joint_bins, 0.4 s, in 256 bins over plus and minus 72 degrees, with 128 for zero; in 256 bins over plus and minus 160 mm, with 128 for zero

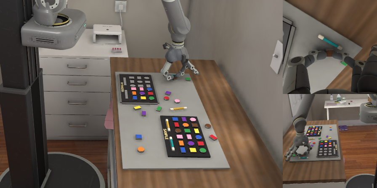R joints -8 62 23 93 -49 35 7, 592 258 18, 5 4 -100, 79 61 6, 16, tips 0 -22 158, 30 124 157, 0 18 161, -30 120 161. Torso joints 927. Base. Camera 517 -1406 899, -4 86 -52, 99 10 8

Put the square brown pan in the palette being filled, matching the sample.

128 126 128 129 128 129 128 2 128 130 127 128 120 134 128 127 128 128 123 132 128 128 128 128
